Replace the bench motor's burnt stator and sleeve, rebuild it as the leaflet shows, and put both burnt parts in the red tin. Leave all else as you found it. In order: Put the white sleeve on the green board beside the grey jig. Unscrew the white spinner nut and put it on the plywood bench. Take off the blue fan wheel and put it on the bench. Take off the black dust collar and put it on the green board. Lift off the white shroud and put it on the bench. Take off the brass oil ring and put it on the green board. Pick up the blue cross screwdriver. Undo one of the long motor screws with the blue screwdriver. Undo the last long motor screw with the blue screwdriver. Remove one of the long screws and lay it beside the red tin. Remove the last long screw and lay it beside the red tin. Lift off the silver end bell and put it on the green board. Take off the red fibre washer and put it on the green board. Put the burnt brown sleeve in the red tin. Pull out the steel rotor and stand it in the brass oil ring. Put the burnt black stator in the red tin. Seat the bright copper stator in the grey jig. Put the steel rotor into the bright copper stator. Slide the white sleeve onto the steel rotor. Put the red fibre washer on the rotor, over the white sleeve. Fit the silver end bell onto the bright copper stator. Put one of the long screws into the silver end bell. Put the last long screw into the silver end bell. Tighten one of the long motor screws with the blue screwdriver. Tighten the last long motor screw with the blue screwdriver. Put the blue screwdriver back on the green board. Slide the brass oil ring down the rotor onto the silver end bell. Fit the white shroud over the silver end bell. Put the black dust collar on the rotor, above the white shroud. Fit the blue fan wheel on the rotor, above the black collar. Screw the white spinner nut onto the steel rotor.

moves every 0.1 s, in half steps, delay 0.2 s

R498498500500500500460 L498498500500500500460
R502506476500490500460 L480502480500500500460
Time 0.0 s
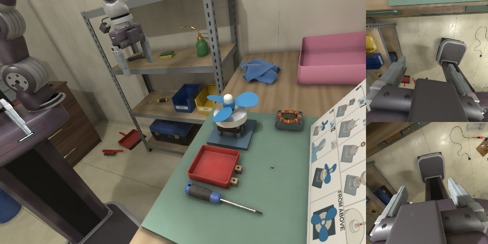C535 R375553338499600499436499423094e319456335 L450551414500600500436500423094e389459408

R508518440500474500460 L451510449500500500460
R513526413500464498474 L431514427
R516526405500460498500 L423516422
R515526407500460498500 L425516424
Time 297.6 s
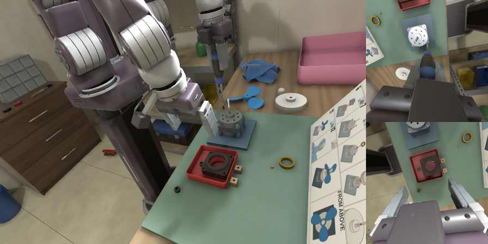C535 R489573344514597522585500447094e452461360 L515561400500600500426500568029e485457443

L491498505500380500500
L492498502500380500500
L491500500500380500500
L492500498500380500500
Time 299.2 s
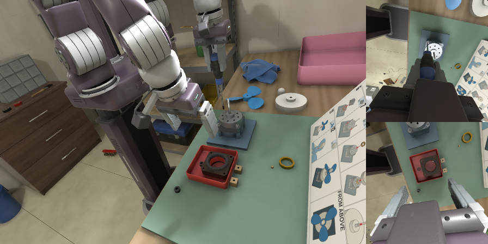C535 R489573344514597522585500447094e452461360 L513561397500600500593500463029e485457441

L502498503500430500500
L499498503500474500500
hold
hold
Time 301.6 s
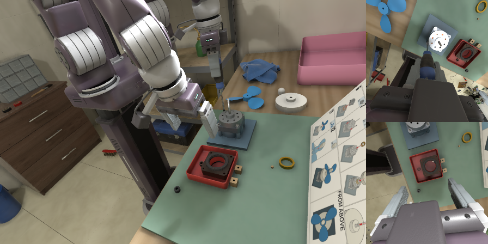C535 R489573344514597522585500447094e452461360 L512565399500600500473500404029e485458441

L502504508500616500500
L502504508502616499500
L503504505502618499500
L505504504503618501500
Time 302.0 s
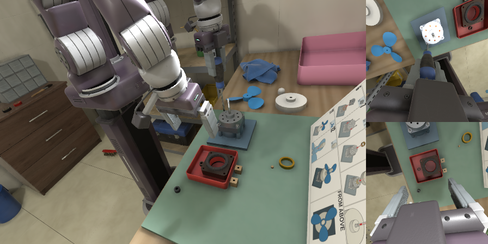C535 R489573344514597522585500447094e452461360 L513565400500600499410500457029e485458442

L505504502503618501500
L504504502500618500500
L503504501500618500500
L502504499500616500500
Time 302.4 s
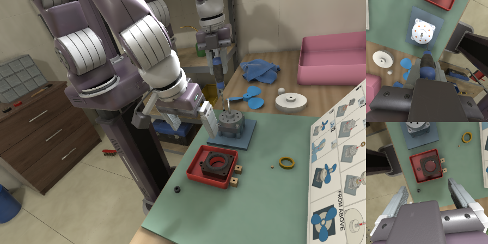C535 R489573344514597522585500447094e452461360 L514565400500600500408500540029e486458441

L501504497502616499500
L501500497500608500500
L500486500500566500500
L498472504500510500500
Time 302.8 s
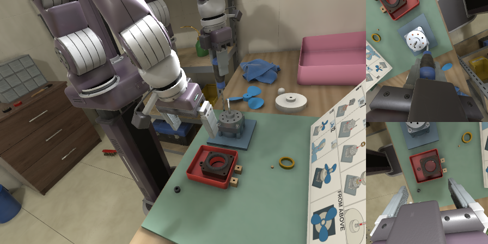C535 R489573344514597522585500447094e452461360 L515565399500600500469500595029e487459441

L497474506500448500500
L495488507500404500500
L495496507500384500500
L495498507500382500500
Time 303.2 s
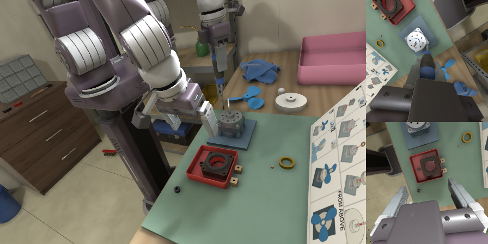C535 R489573344514597522585500447094e452461360 L515561400500600500461500592029e486457442

L494498506500380500500
L493498504501380502500
L490498503501380502500
L492498502500380500500
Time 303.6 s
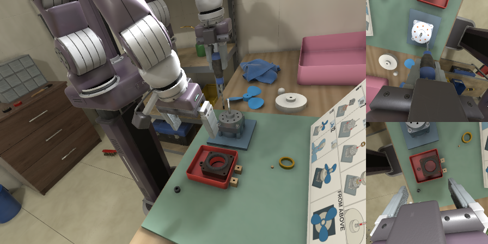C535 R489573344514597522585500447094e452461360 L514561400500600500405500531029e485457443

L492498502500382500500
L493498499500380500500
L494498497500380500500
L494498497500380500500
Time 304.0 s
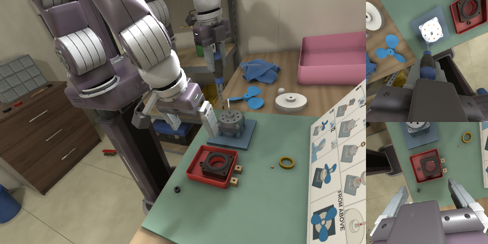C535 R489573344514597522585500447094e452461360 L513561400500600500416500446029e484456443

L495498496500380500500
L497498495500380500500
L500498496499378498500
L500498496499380498500
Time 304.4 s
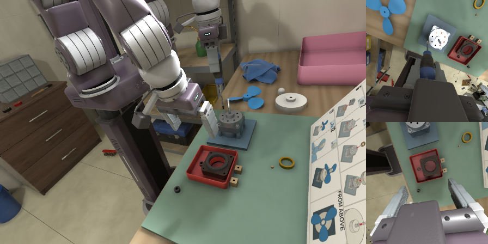C535 R489573344514597522585500447094e452461360 L512561399500600501487500401029e484456442

L502498496499380498500
L503498498500380500500
L504498500498380501500
L504498500499380498500
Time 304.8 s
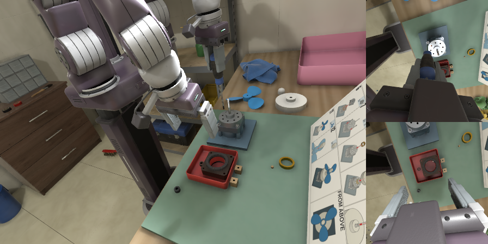C535 R489573344514597522585500447094e452461360 L512561398500600500568500427029e484457442

L504498500499380498500
L505498502500386500500
L504498502500428500500
hold
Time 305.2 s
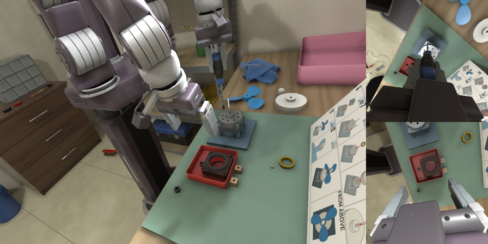C535 R489573344514597522585500447094e452461360 L514561397500600500600500506029e485457441

hold
L499498503500500500500
L499502503
L498516501
L498528501500504500500
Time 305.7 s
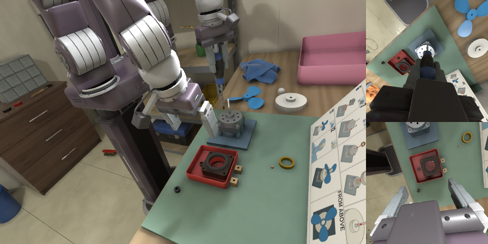C535 R489573344514597522585500447094e452461360 L514561397500600500596500527029e486457441

L497522502500522500500
L497508502500540500500e500508500
L495504503499532498500e498506504
hold
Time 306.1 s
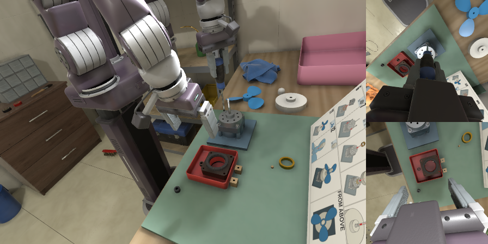C535 R489573344514597522585500447094e452461360 L514565397500600501598500521029e487459439

L499504503498504501500
hold
hold
L495504503500546500500
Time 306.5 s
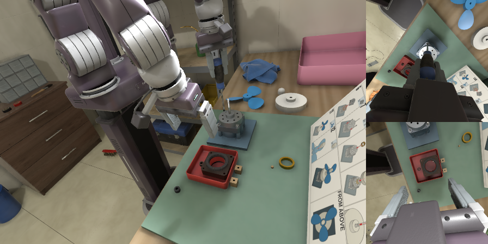C535 R489573344514597522585500447094e451461360 L514565397500600500600500507029e486460439

L490504503500594500500
L491504505500614500500
L492504507498616501500
L493504508499616503500
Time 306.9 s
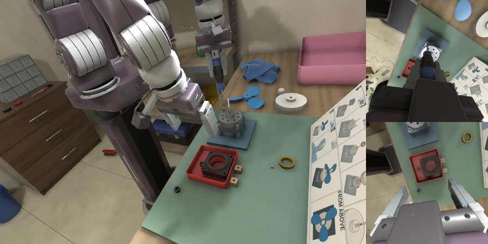C535 R489573344514597522585500447094e451461360 L513565397501600501597500475029e486459439

L493504508499618503500
L494504510501618502500
L496504509501618502500
L497504511501618502500
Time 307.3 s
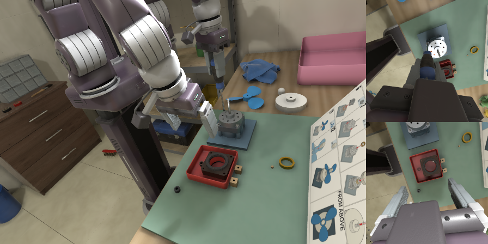C535 R489573344514597522585500447094e451461360 L512565398501600500545500411029e485459440

L499504510501618502500
L501504511501616502500
L501504511501618502500
L502504508501616502500
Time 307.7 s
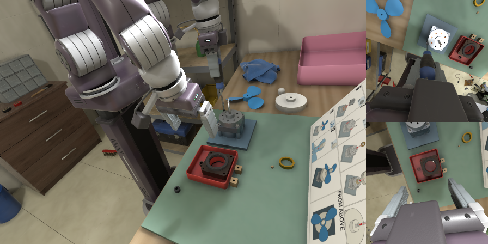C535 R489573344514597522585500447094e451461360 L512565399501600500462500407029e485458441

L502504508503616501500
L503504505503618501500
L503504505502618499500
L505504504500616500500
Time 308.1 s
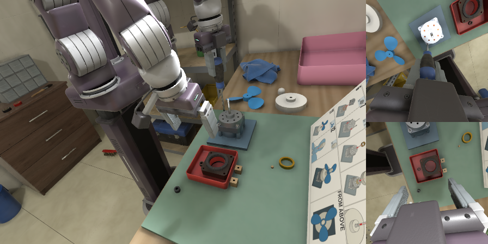C535 R489573344514597522585500447094e451461360 L513565400500600499406500467029e485458442

L504504502501616502500
L504504500503618501500
L502504499502618499500
L502504499500616500500
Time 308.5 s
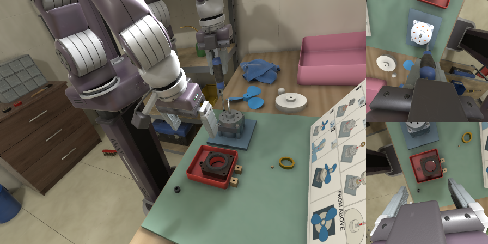C535 R489573344514597522585500447094e451461360 L514565400500600499413500549029e486459442

L499500498500610500500
L498486501500564500500
L499472503500510500500
L498474505500448500500
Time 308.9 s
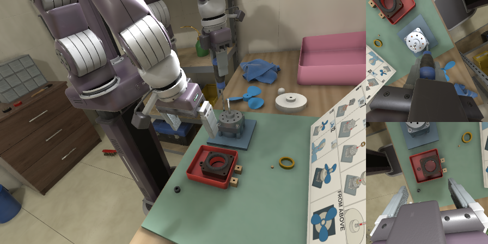C535 R489573344514597522585500447094e451461360 L515565399500600500478500597029e487459441

L495488507500404500500
L495496507500384500500
L495498507500382500500
L494498506500380500500
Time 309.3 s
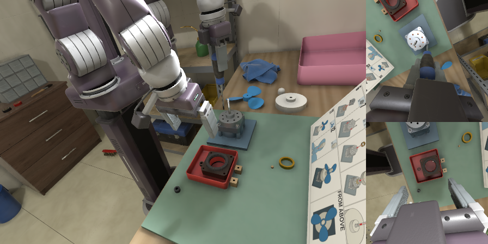C535 R489573344514597522585500447094e451461360 L515561400500600500452500588029e485457443

L491498505500380500500
L490498503501380502500
L492498502501380502500
L493498499500380500500
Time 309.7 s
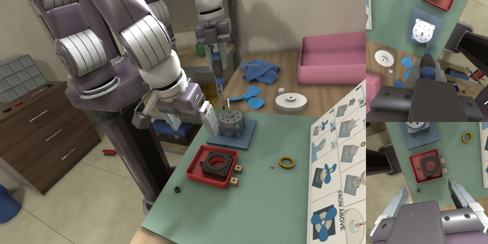C535 R489573344514597522585500447094e451461360 L514561400500600500402500520029e485457443

L493498499500380500500
L492498498500380500500
L494498497500380500500
L495498496500380500500
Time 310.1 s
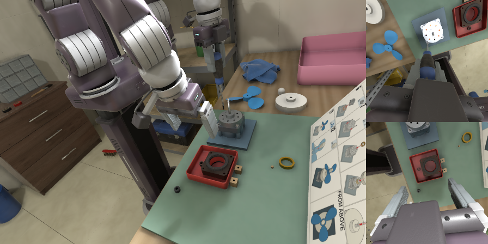C535 R489573344514597522585500447094e451461360 L512561400500600500422500437029e484457443

L498498497499380498500
L500498496499380498500
L502498495500380500500
L502498496500380500500
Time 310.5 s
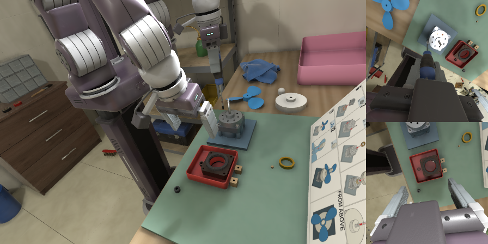C535 R489573344514597522585500447094e451461360 L512561399500600500499500400029e484457442

L503498498499380498500
L503498498499380498500
L504498500499380498500
L505498502500380500500
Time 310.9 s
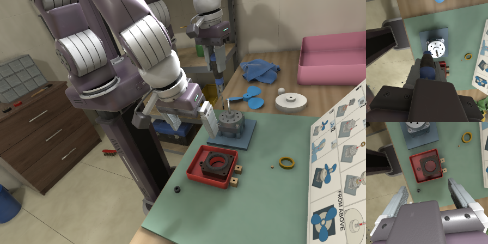C535 R489573344514597522585500447094e451461360 L512561397500600500576500435029e485457441

L505498502500388500500
L504498502499428498500
L501498502499472498500
hold
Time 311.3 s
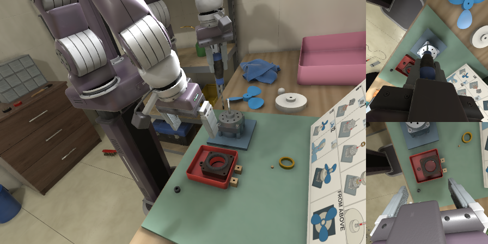C535 R489573344514597522585500447094e451461360 L514561397500600500598500522029e485458441

hold
L498516504500500500500
L496532505500504500500
L495524503500524500500
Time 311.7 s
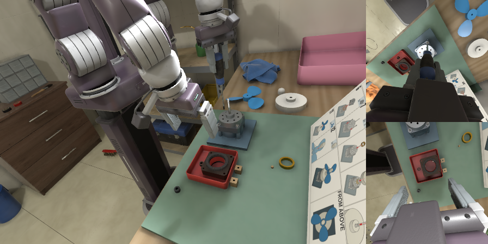C535 R489573344514597522585500447094e451461360 L514561397500600500596500527029e486458441

L496506500500540500500
L499500503500500500500
hold
hold
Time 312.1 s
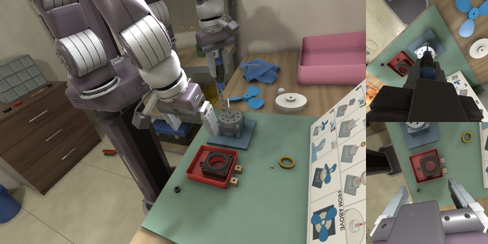C535 R489573344514597522585500447094e451461360 L514565397500600500597500525029e486459440

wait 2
L499482503500494500500
L498466504500490500500
L497474502500496500500
L498494501500504500500
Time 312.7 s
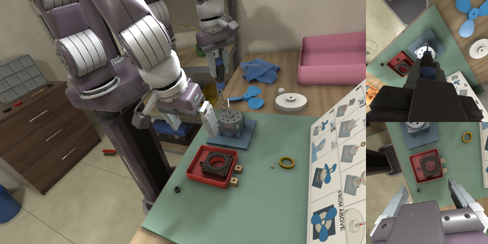C535 R489573344514597522585500447094e451461360 L514563397500600500596500528029e485458441

hold
hold
hold
hold
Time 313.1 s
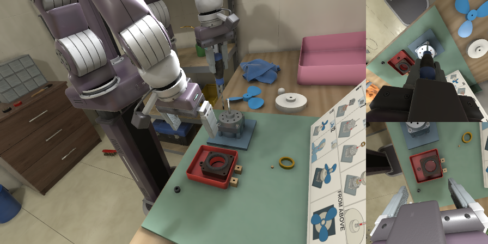C535 R489573344514597522585500447094e451461360 L514561397500600500596500527029e485458441

hold
hold
L498516504
L498530504500506500500
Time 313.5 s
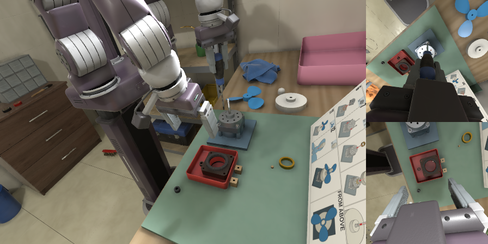C535 R489573344514597522585500447094e451461360 L514561397500600500596500527029e485458441

L498524504500540500500
L495508503500574500500
L493504504500592500500
L493504504500588500500
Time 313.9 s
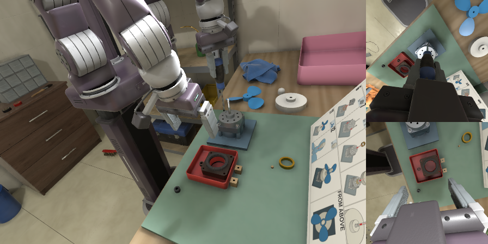C535 R489573344514597522585500447094e451461360 L514565397500600500599500516029e486459439

L496504505498556501500
L498504504498524501500
hold
hold
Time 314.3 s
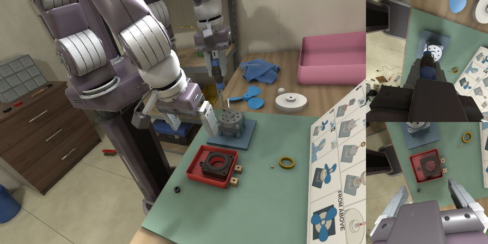C535 R489573344514597522585500447094e451461360 L513565397501600500592500461029e486459440

L496504505500546500500
L494504506500592500500
L495504507501612502500
L496504509499614503500
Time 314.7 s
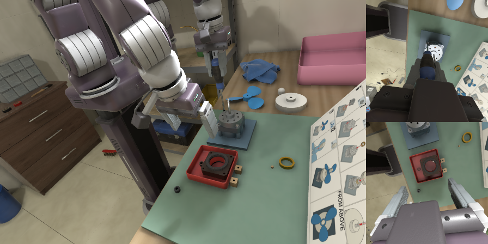C535 R489573344514597522585500447094e451461360 L512565397501600500585499448029e485459440

L496504509499616503500
L496504509501616502500
L498504508501616502500
L499504510501614502500
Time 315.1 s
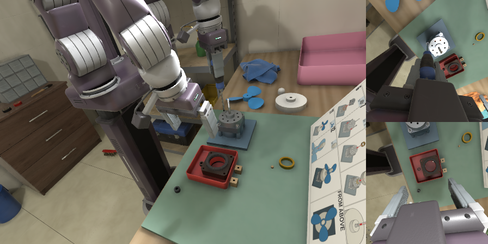C535 R489573344514597522585500447094e451461360 L512565399500600499509499400029e485458441

L500504509501616502500
L500504509501616502500
L502504508501616502500
L504504507503616501500
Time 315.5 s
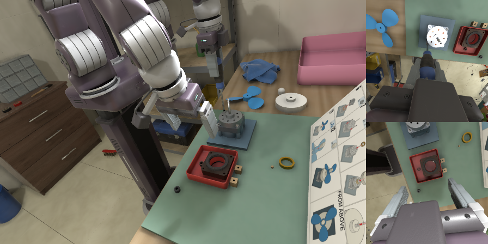C535 R489573344514597522585500447094e451461360 L512565400500600499441500420029e485458441

L503504505503614501500
L503504505503616501500
L504504502502616499500
L504504502502616499500
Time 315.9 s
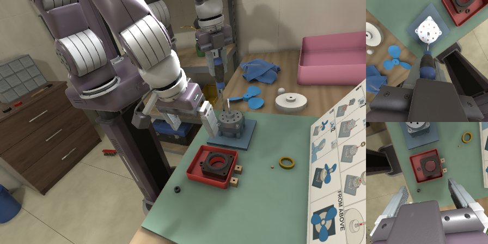C535 R489573344514597522585500447094e451461360 L514565400500600500400500490029e486458441

L503504501502614499500
L503504501500616500500
L502504499502616499500
L501502497502606499500
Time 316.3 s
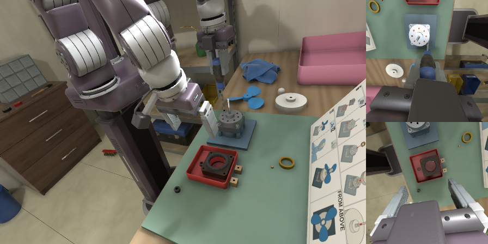C535 R489573344514597522585500447094e451461360 L515565400500600500434500575029e487459441

L500488500502562499500
L499472503500508500500
L497474506500448500500
L496488509500404500500
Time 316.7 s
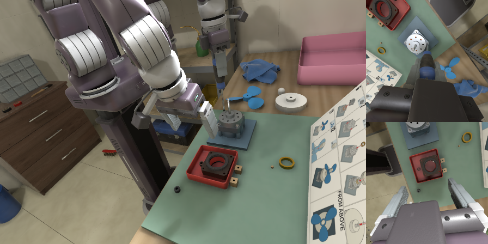C535 R489573344514597522585500447094e451461360 L515564399500600500486500599029e486458441

L496496509500384500500
L497498506500382500500
L494498506500382500500
L491498505501380502500
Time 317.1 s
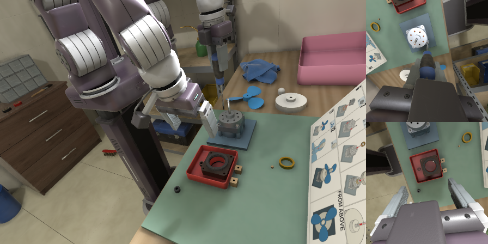C535 R489573344514597522585500447094e451461360 L515561400500600500427500568029e485457443

L491498505501380502500
L492498502500380500500
L494498501500382500500
L495498498500380500500
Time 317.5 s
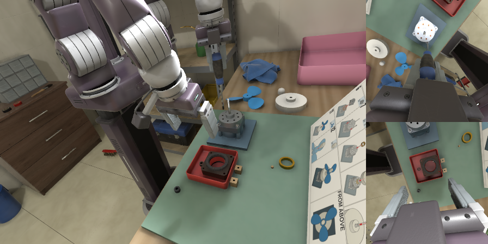C535 R489573344514597522585500447094e451461360 L513561400499600500400499498029e485457443

L495498498500380500500
L494498497500380500500
L495498496500382500500
L497498495500380500500
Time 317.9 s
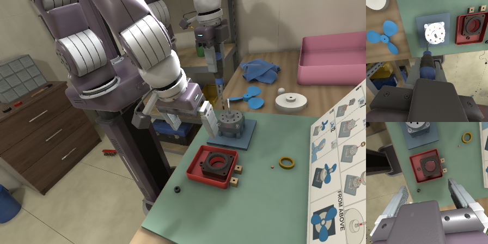C535 R489573344514597522585500447094e451461360 L513561400499600500438500422029e485457443

L498498497499380498500
L501498497499378498500
L501498497500380500500
L502498496500380500500
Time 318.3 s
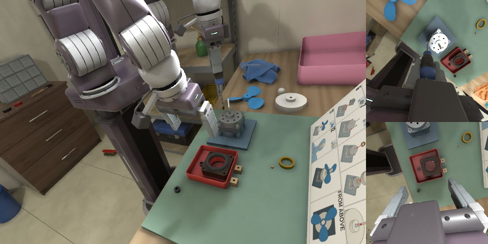C535 R489573344514597522585500447094e451461360 L512561399500600500520500402029e484457442

L503498498499380498500
L504498500499382498500
L504498502499380498500
L504498502500388500500
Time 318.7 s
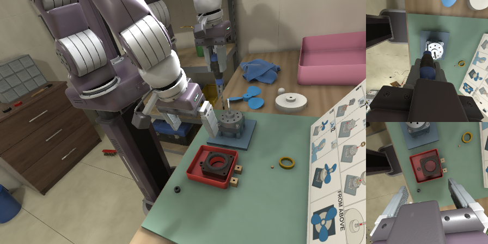C535 R489573344514597522585500447094e451461360 L513561397500600500593500463029e485457441

L504498502500428500500
L501498502
hold
L498498501500500500500
